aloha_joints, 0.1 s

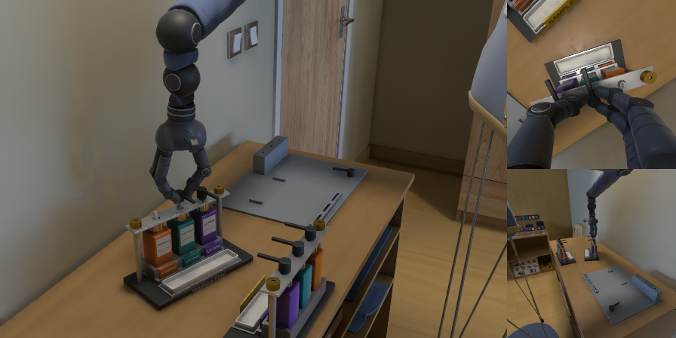R joints 89 29 -106 93 -72 -5 134, 805 -128 205, 5 1 -100, 94 34 5, 10, tips 0 -16 176, 15 15 177, -15 17 178. Torso joints 883. Base. Camera 705 1090 841, -5 -90 -43, -100 5 1
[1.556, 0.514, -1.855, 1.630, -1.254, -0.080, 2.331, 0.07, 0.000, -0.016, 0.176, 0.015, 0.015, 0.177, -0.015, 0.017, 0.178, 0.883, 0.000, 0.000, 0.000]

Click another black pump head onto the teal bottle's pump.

[1.551, 0.515, -1.858, 1.634, -1.248, -0.094, 2.328, 0.00, 0.000, 0.005, 0.166, 0.015, -0.002, 0.170, -0.015, -0.002, 0.170, 0.883, 0.000, 0.000, 0.000]
